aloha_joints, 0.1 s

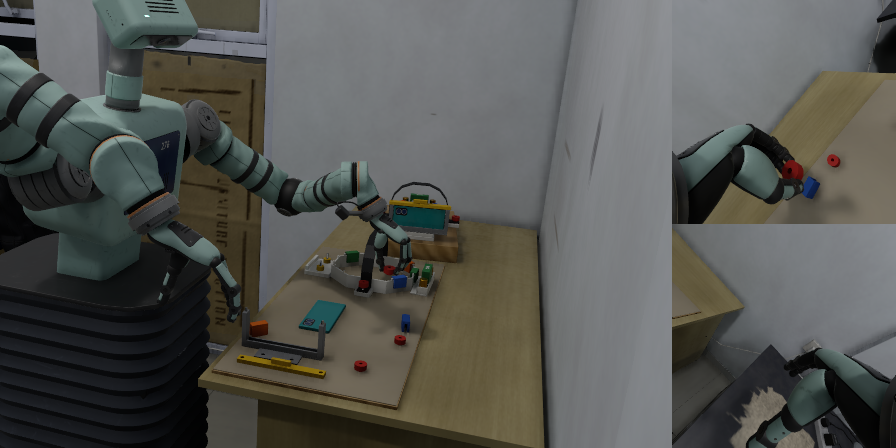R joints 26 140 -34 130 114 -25 35, 391 -401 306, 0 0 -100, 100 0 0, 81, tips 13 -10 103, 18 89 104, 3 90 105. L joints 42 41 -24 109 66 -105 72, 542 203 161, 0 0 -100, -100 8 0, 17, tips 12 -22 105, 18 -52 106, 3 -50 105. Torso joints 238. Base. Camera 752 -1147 685, -23 92 -30, 96 26 6
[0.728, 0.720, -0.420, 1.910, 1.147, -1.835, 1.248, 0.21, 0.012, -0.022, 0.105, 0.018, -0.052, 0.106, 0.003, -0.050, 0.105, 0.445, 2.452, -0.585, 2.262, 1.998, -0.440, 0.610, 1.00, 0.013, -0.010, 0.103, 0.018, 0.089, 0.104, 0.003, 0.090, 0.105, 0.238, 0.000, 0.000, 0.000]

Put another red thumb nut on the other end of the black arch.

[0.632, 0.828, -0.332, 1.948, 1.186, -1.780, 1.200, 0.02, 0.014, -0.035, 0.102, 0.017, -0.044, 0.103, 0.004, -0.046, 0.103, 0.443, 2.452, -0.584, 2.262, 1.996, -0.440, 0.611, 1.00, 0.013, -0.010, 0.103, 0.018, 0.089, 0.104, 0.003, 0.090, 0.105, 0.238, 0.000, 0.000, 0.000]
